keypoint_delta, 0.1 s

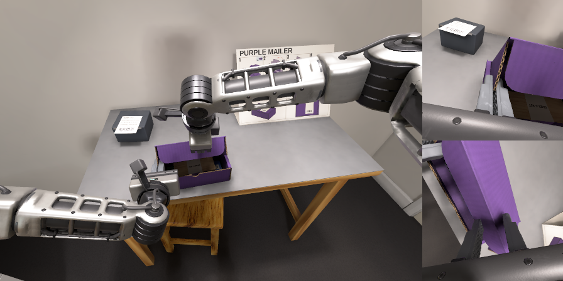R -30 367 378, -3 92 39, -8 -40 91, 32. L -151 428 354, -16 29 94, 99 1 17, 3. Base. Camera 1295, 0 69 73, 100 0 0

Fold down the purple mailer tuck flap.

R501512512500500494500507488 L500498498501500501509501503 B500500500
